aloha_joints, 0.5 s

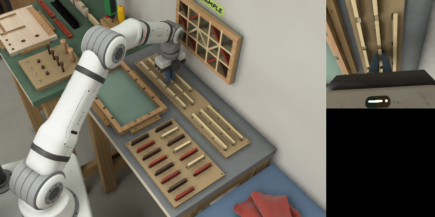R joints -37 48 74 0 58 112, 583 395 16, 0 0 -100, 96 26 0, 8. Torso joints 480. Camera 195 -602 1049, 23 62 -75, 94 -34 0
[-0.645, 0.831, 1.295, 0.005, 1.018, 1.947, 0.07, 0.480]

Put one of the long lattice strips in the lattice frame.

[-0.646, 0.809, 1.293, 0.005, 1.041, 1.947, 0.00, 0.480]
